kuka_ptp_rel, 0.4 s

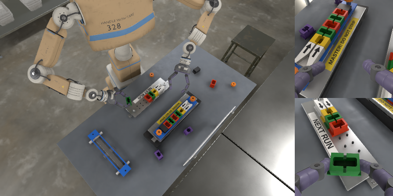R joints 37 51 -52 104 -50 1 136, 384 -155 80, 20 73 -65, 96 -27 0, 34, tips 0 -25 145, 0 26 146. L joints 71 46 -94 107 -23 -20 173, 481 120 125, 51 -57 -65, -75 -66 0, 55, tips 0 36 146, 0 -36 146. Torso joints 584. Base. Camera 894 -313 1062, -42 24 -88, 49 87 0

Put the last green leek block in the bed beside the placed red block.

R: PTP_REL {A1 14.05, A2 -14.87, A3 -8.19, A4 -21.34, A5 -11.41, A6 9.96, A7 -14.73}
R: GRIP(19.3)
L: PTP_REL {A1 -0.01, A2 0.06, A3 0.00, A4 0.13, A5 0.01, A6 -0.08, A7 0.00}
L: GRIP(56.1)
